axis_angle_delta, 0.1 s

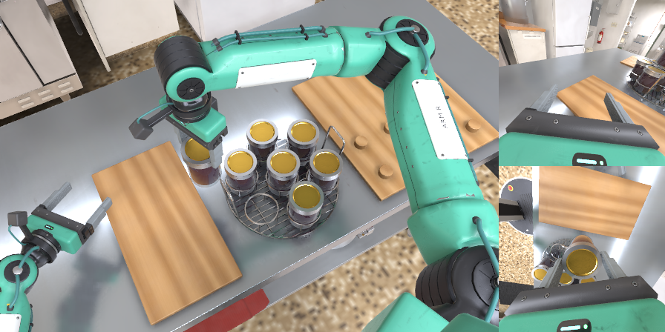R 553 -218 242, 1 0 -100, 100 3 1, 73. L 734 -29 97, 33 -91 -24, -94 -34 0, 92. Base. Camera 194 31 882, 35 -38 -86, -75 -66 -2

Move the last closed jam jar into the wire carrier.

right position: -4.9 -2.6 0.2; rotation: -0.10 0.10 0.99 3.5; gripper: 6.3
left position: 0.0 0.0 0.0
base: 0.0 0.0 0.0
